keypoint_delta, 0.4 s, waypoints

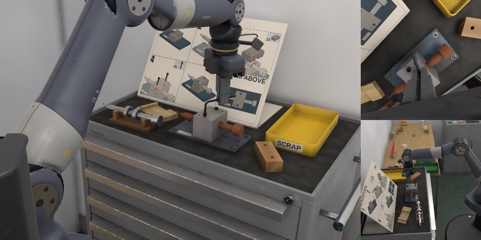R 113 414 1041, 2 100 3, 51 2 -86, 4. Base. Camera 526, 1 42 91, 100 -2 0

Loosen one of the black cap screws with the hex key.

R495502505498500495498500506 B501499500
